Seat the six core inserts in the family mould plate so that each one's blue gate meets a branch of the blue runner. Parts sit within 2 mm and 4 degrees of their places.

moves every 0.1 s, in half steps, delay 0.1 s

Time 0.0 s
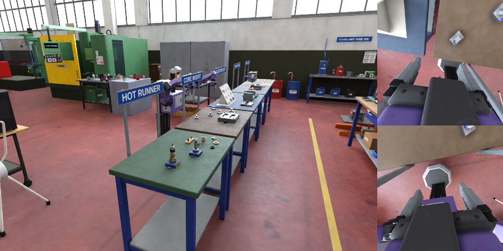C519 R507630919500600500459500409094e444596868 L583632996500600500459500409094e535610999

hold
B497500500
B489500499
B478500498
B467500497
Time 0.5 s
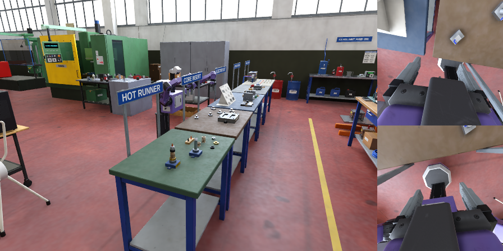C519 R505630920500600500459500409094e442596869 L581632997500600500459500409094e533610999

B457500496
B449500495
B442500494
B438500494
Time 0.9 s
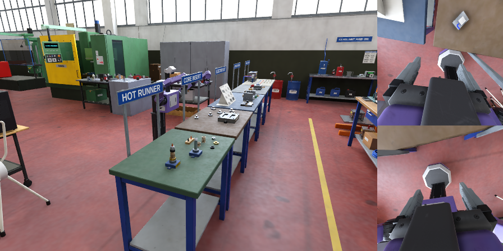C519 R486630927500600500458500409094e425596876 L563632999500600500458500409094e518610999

B435501494
B434501494
B434500495
B437500496
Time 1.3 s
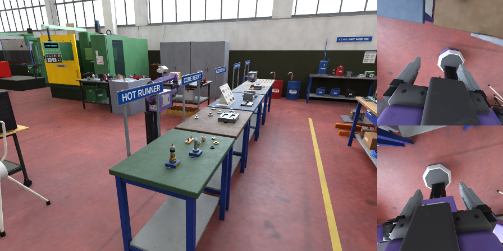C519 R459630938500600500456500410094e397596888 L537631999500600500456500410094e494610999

B442500495
B449500495
B457500496
B466500496
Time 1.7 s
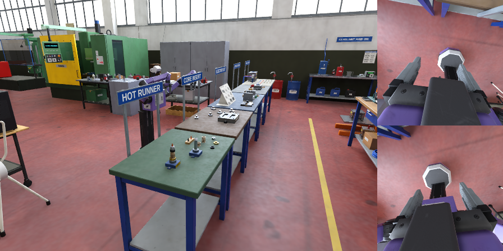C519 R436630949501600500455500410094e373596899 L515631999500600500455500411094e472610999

B476500497
B487500499
B497500498
B501500493
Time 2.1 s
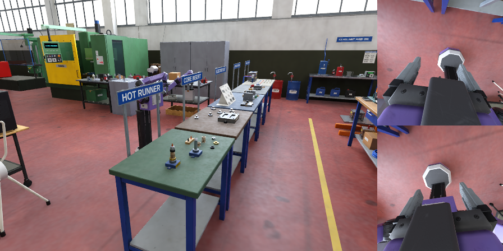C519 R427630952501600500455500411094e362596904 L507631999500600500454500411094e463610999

B501500484
B500500475
R494498501 L494496499 B500500467
B500500459
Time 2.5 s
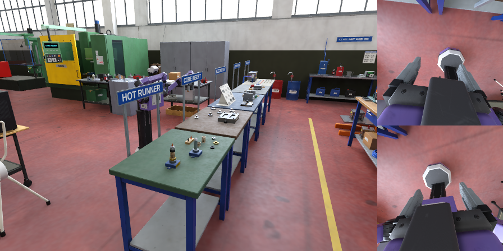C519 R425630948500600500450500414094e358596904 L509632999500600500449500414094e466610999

R500500498 B500500452
L502502496 B500500445
R498500498 B500500439
B500500433
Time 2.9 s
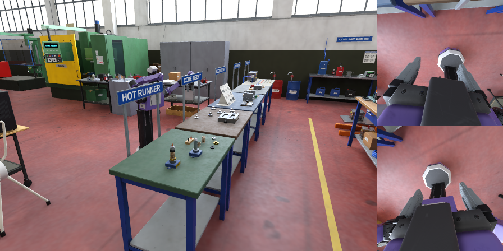C519 R414630940500600500437500422094e342596906 L507632994500600500437500422094e475610999

B499500429
B499500425
B500500422
B501500419
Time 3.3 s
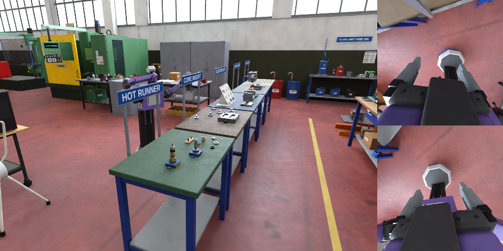C519 R396630931500600500422500438094e319596914 L499632964500600500422500438094e483610999

L500500498 B500500418
B500500417
L498498500 B500500418
B500500419
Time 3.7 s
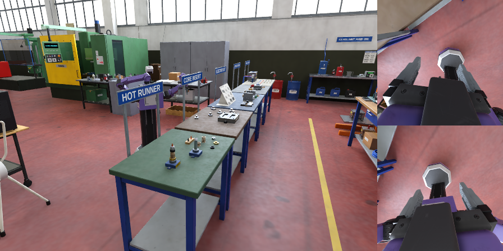C519 R374630925500600500409500459094e296596928 L482632932500600500409500459094e487610999

B500500422
B500500425
B500500429
B500500434
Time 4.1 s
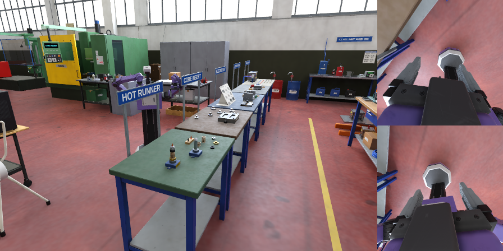C519 R353630926500600500402500481094e277596946 L460632906500600500402500482094e483610984

B500500440
L502500502 B500500446
B500500452
B500500460
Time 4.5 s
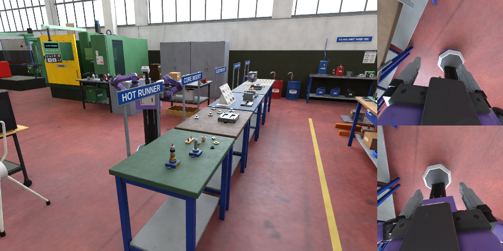C519 R338630929500600500400500499094e266596964 L439632891500600500400500499094e475610962

L502500502 B500500468
R502500500 B500500476
B500500484
L504500502
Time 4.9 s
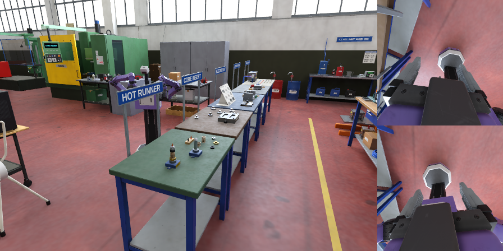C519 R330630932500600500400500508094e261596974 L428632885500600500400500508094e469610951

hold
hold
hold
R500500500
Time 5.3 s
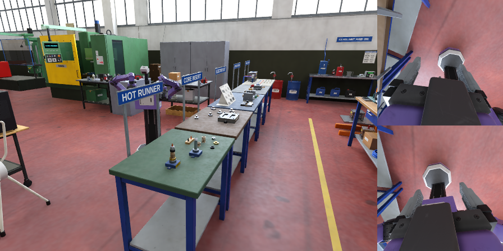C519 R330630932500600500400500509094e261596975 L428632885500600500400500509094e468610950

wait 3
R500494500 L500494500
R500482500e500482500 L500482500e500482500
R500464500e500464500 L500464500e500464500
R500448502e500448500 L500446500e500448500
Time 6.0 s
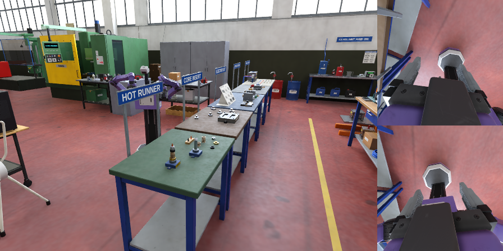C519 R330629932500600500400500509094e261595975 L428631885500600500400500509094e468609950

R500434502e502438504 L500434502e496438500
R500432502e504438504 L500432502e496436500
R498434500e502440502 L500436500e496438500
R498440500e500442500 L500442500e498442500
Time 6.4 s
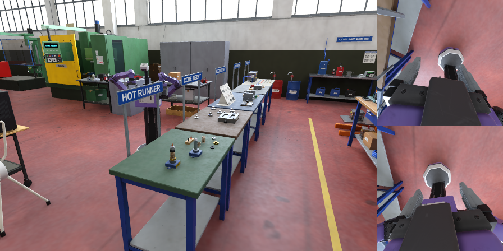C519 R330620932500600500400500509094e262586976 L428621885500600500400500509094e468600950

R500444500e500444500 L500444500e500444500
R500444500e500444500 L500444500e500444500
R500446500e500444500 L500444500e500444500
R500446500e500444500 L500444500e500444500
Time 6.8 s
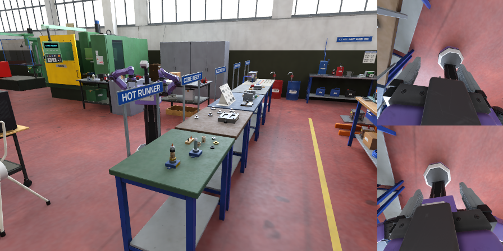C519 R330610932500600500400500509094e262577976 L428612885500600500400500509094e468591951

R500448500e500444498 L500446500e502446500
R500454500e496448496 L500454500e506450499
R500468500e496460496 L500468500e506462499
R500482500e496476496
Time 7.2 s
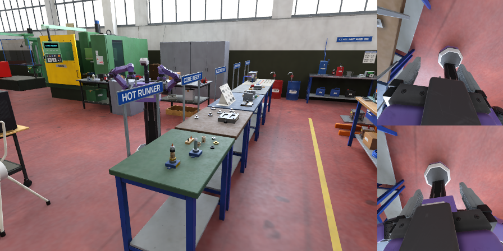C519 R330602932500600500400500509094e262569976 L428604885500600500400500509094e468582950

hold
hold
hold
hold
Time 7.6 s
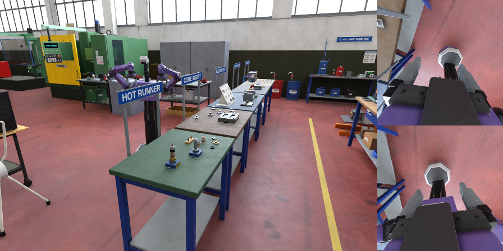C519 R330600932500600500400500509094e261566975 L428602885500600500400500509094e469580950

B501500500
B504500499
B509500497
B514500495
B519500494
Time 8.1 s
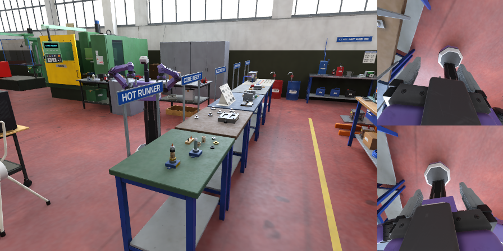C519 R330600931500600499400500509094e261566974 L427601884500600500400500509094e468580948

B523500493
B528500492
B532500490
B537500489
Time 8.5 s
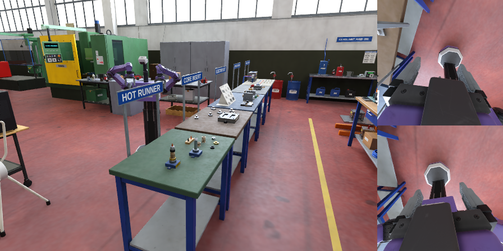C519 R327600921500600499401500511094e259566966 L423602872500600500401500511094e466580936

B541499488
B545499487
B548499486
B551499486
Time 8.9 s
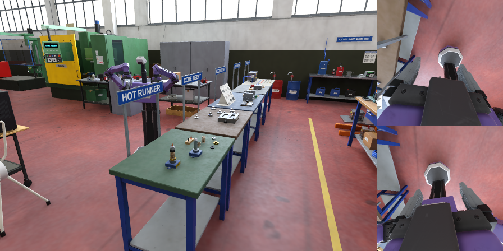C519 R322600905500600499401500515094e255566953 L416602853500600500401500515094e461580915

B555499485
B559499484
B562499482
B564499481
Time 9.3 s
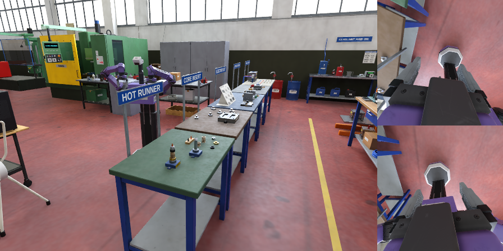C519 R314600884500600499402500519094e250566934 L406601827500600500402500520094e454580887

B566499481
B568499480
B570499480
B572499479
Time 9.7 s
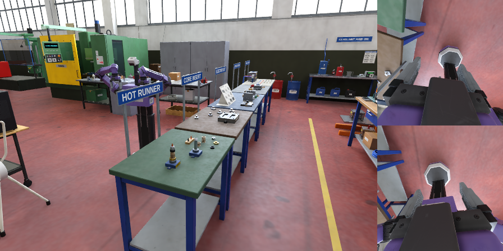C519 R303600858500600500403500525094e242566912 L391602796500600500403500525094e443580854

B573498478
B574498478
B575498479
R498500502 B575499480
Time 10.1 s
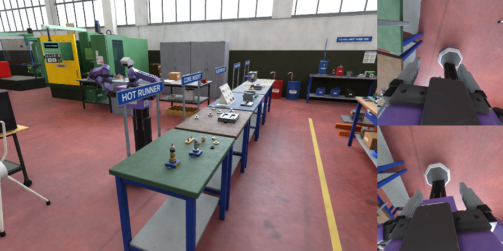C519 R289600831500600500405500531094e232566889 L373602763500600500405500532094e428580817

B575498479
L500500500 B575498478
B574498479
B573499481
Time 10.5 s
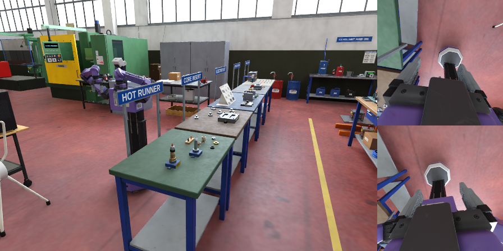C519 R273600804500600500407500538094e219566866 L352602730500600500408500538094e410580781

B572499480
B571498479
B569498479
B566499482
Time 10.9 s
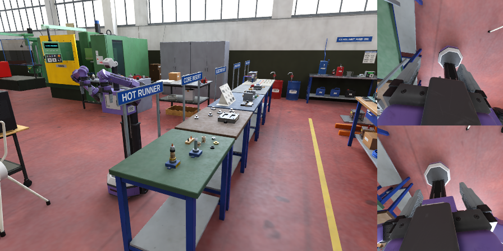C519 R256600779500600500410500544094e206566844 L330602700500600500410500544094e392580747

B564499483
B562499482
B559499482
B556499484
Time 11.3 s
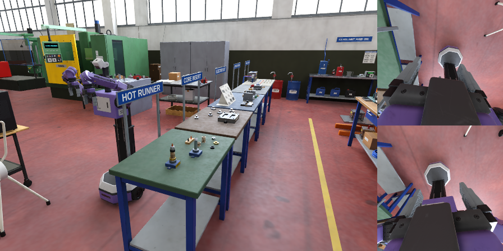C519 R239600757500600500413500549094e193566825 L309602675500600500413500549094e373580718

B552499485
B549499486
B545499487
B541499489
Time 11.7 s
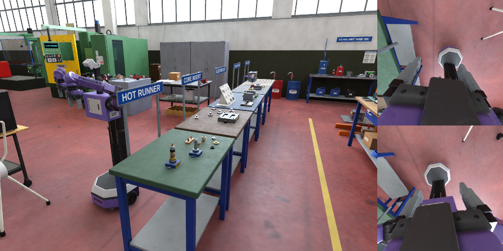C519 R224600740500600500415500553094e182566811 L290602654500600500415500553094e356580695

B537499490
B533499491
B529499493
B524500495
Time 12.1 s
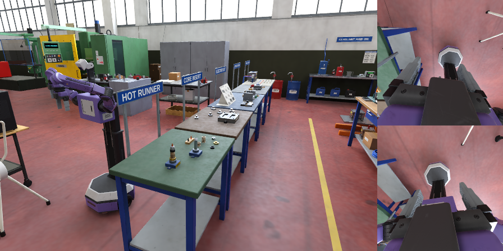C519 R213600729500600500417500556094e174566801 L276602641500600500417500556094e343580678

B519500496
R504498502 B515500496
B510500496
B505500497
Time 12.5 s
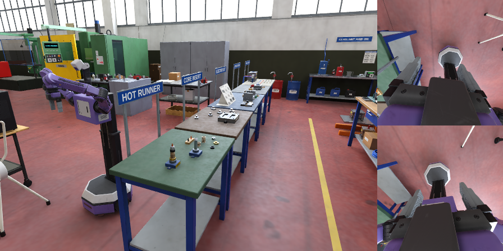C519 R207600722500600500418500557094e169566795 L269602633500600500418500557094e337580670

hold
hold
hold
hold
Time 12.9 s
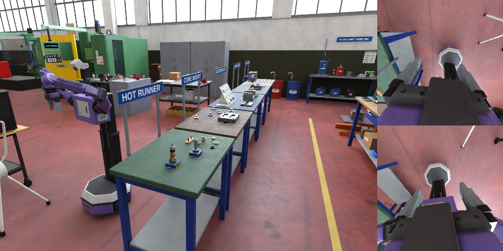C519 R206600722500600500418500557094e168566794 L268602633500600500418500557094e336580669

hold
B500500500
B502500501
B505500503
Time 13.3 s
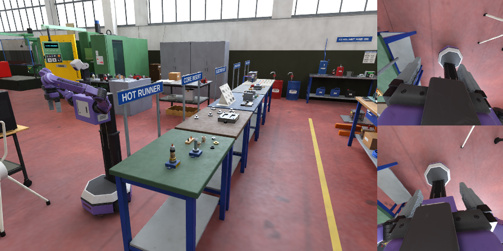C519 R206600722500600500418500557094e168566794 L268602633500600500418500557094e336580669

B508500506
B511500509
B515500511
B519500512
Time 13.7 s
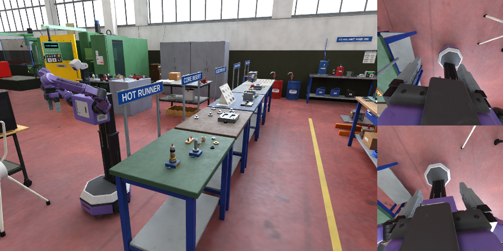C519 R205600719500600499417500556094e166566790 L268601630500600500417500556094e335580667

B522500515
B525500517
B528501519
B531501521
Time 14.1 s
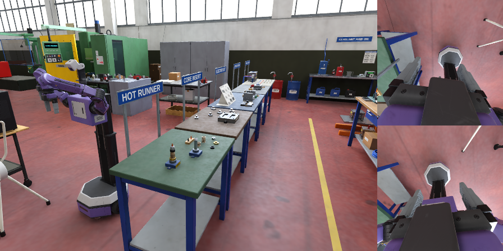C519 R202600708500600499415500553094e161566778 L268602622500600500415500553094e334580662

B534501522
B537501522
R500500498 B540501524
B543501526
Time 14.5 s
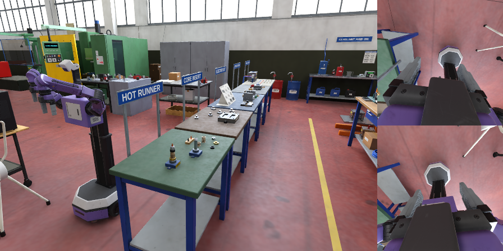C519 R199600691500600499412500547094e153566758 L270602610500600500412500547094e334580654

L502500498 B546501528
B549502530
B551502532
B553502532
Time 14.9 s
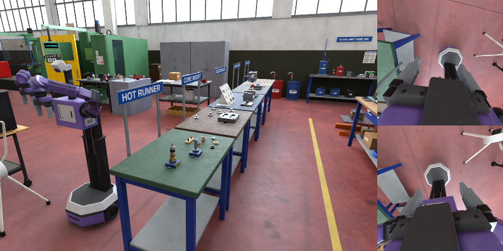C519 R196600668500600499408500539094e144566731 L274601593500600500408500540094e333580642

B556502532
B559502535
B561502536
B562502538
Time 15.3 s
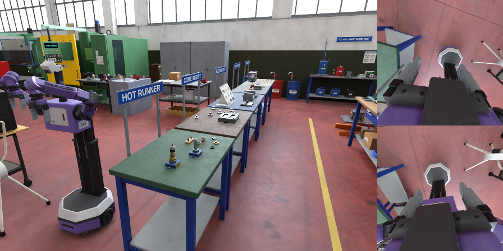C519 R195600640500600499405500530094e137565697 L280601573500600500405500530094e334580628

B564503539
B566503540
B568503540
B569503540
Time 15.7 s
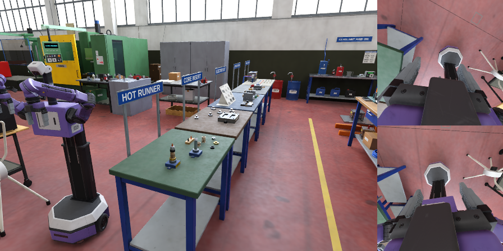C519 R197600607500600500402500518094e133565657 L290601551500600500402500518094e337580612

B571503542
B572503543
B573503544
B574503544
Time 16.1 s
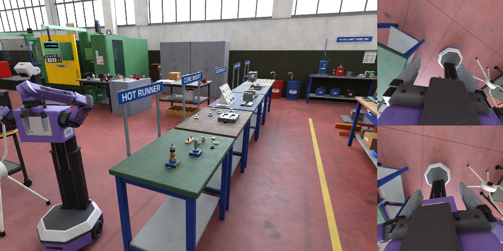C519 R204600571500600500400500505094e134565612 L303601528500600500400500505094e342580595

B575504545
B575504546
B576504544
B576503544
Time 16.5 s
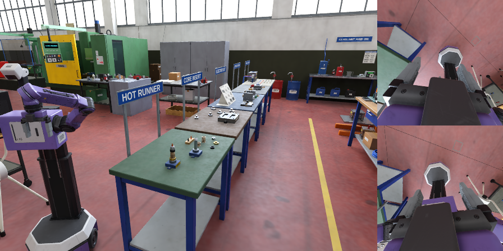C519 R217600535500600500400500491094e141565566 L321601506500600500400500491094e350580578

B576504545
B576504546
B577504545
B577504544
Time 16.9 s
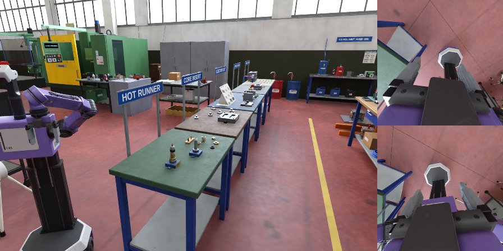C519 R234600500500600500403500477094e155566520 L342601487500600500403500477094e360580562

R502500500 B576504545
B575504544
B574503543
L500500504 B573503542
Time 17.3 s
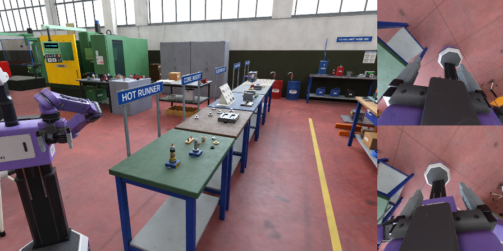C519 R257600468500600500407500463094e176565477 L365602470500600500407500464094e373580547

B573503543
B572503543
B570503541
B568503540
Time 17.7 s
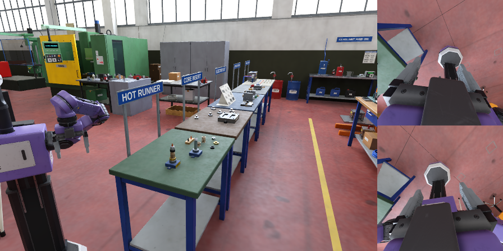C519 R282600441500600500413500451094e201565438 L389602457500600500413500451094e387580535

B567503539
B566503538
B564502536
B562502534
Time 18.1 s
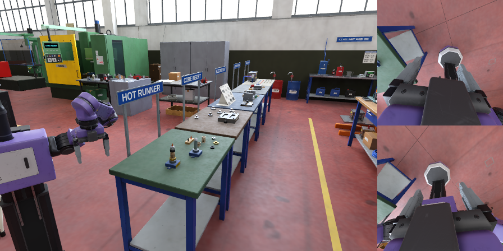C519 R310600419500600500420500440094e229565406 L414602449500600500420500441094e401580526

B560502534
B558502534
B555502532
B553502530
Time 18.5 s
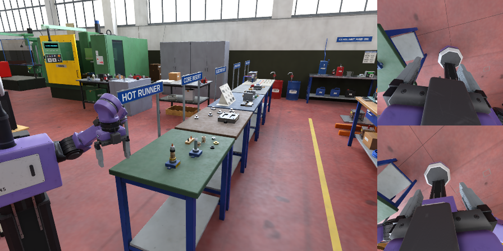C519 R336600402500600500427500432094e257565381 L436602444500600500427500432094e415580518

B550501528
B548501526
B545501526
B543501525
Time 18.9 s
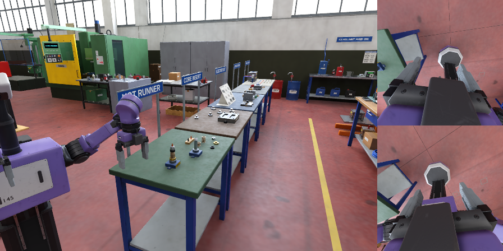C519 R359600391500600500434500425094e283565362 L455602441500600500433500425094e427580514

B540501522
B537501520
B533500519
R496500500 L498498498 B530500517
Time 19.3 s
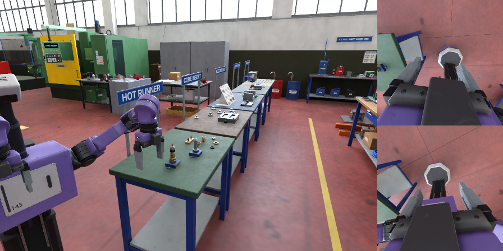C519 R379600383500600500440500420094e305565348 L470602441500600500439500421094e437580511

B527500516
B525500515
B521500513
B518500511
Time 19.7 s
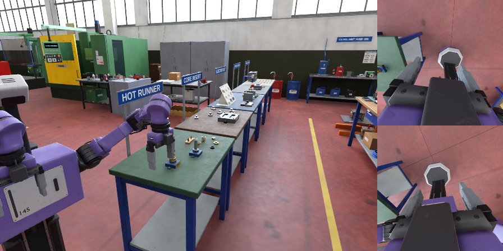C519 R392600379500600500443500417094e320566340 L481602441500600500443500418094e444579509

B514500509
B511500508
B508500507
B505500505
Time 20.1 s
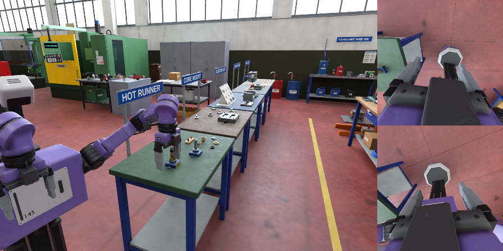C519 R399600376500600500446500416094e328566336 L487602440500600500445500416094e448579508

hold
hold
hold
B501500500
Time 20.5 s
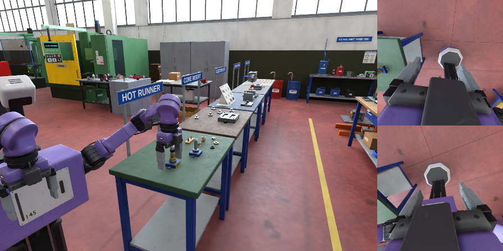C519 R401600376500600500446500416094e330566335 L488602441500600500446500416094e448579508

B503500501
B506500504
B509500506
B513500508
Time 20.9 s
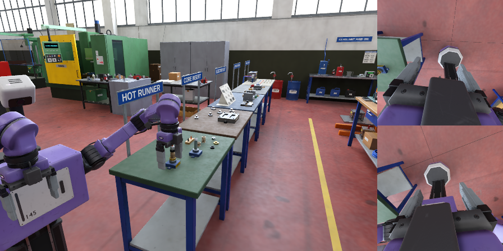C519 R402600376501600500447500415094e332566335 L488601441500600500446500416094e449579507

B516500510
B520500513
B523500515
B527500517
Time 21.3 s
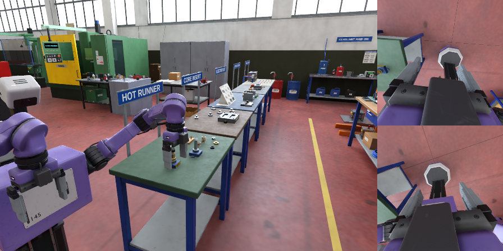C519 R410600374501600500449500414094e341566331 L494601442500600500449500414094e453579507

B530500519
B533501521
B536501524
B539501525
